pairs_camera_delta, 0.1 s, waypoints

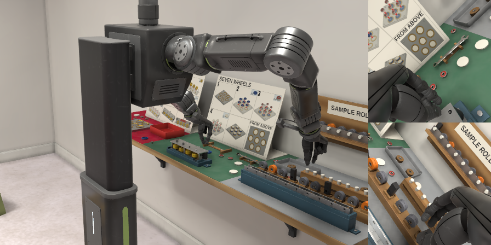R 393 119 1413, 0 96 26, 60 -21 77, 16, tips 12 25 104, 20 54 105, 5 54 106, -8 33 55, -18 33 50. L 84 74 1795, 1 97 26, -83 15 -54, 1, tips 13 -31 105, 21 -43 106, 5 -46 105, -9 -35 49, -18 -34 45. Base. Camera 640, 1 -96 -27

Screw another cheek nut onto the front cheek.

R: position x=+1 y=+1 z=+0 rotation rx=+0.0 ry=+0.0 rz=+0.1 grip=+1 thumb thumb_x=+0 thumb_y=+0 thumb_z=+0 index index_x=+0 index_y=+0 index_z=+0 middle middle_x=+0 middle_y=+0 middle_z=+0 ring ring_x=+0 ring_y=+0 ring_z=+0 little little_x=+0 little_y=+0 little_z=+0 | L: position x=-45 y=+3 z=+24 rotation rx=+0.3 ry=-10.3 rz=-2.0 grip=-1 thumb thumb_x=+2 thumb_y=-7 thumb_z=-2 index index_x=-2 index_y=+5 index_z=-2 middle middle_x=+1 middle_y=+3 middle_z=-2 ring ring_x=+1 ring_y=+1 ring_z=+1 little little_x=+0 little_y=+0 little_z=+0 | base forward=+0 left=-1 turn_left=+0.0
